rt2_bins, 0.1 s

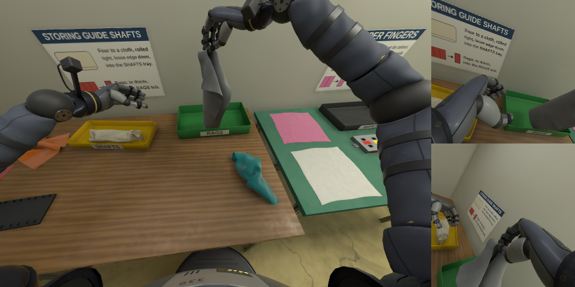R 639 20 1234, 27 45 -85, 53 67 52, 0, tips 16 45 121, 19 57 125, 4 56 124, -13 52 122, -28 54 110. L 580 257 1093, 38 -74 -55, -91 -42 -6, 47, tips 15 -16 125, 21 -78 126, 4 -78 126, -13 -78 122, -28 -81 110. Base. Head 0 48. Camera 129 0 1366, 67 0 -74, 0 -100 0

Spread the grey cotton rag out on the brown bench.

0 125 129 130 129 127 138 255 128 128 128 128 128 128 128 128 128 128 128 128 128 128 128 125 127 131 119 126 132 127 128 128 128 128 128 128 128 128 128 128 128 128 128 128 128 128 128 128 128 128
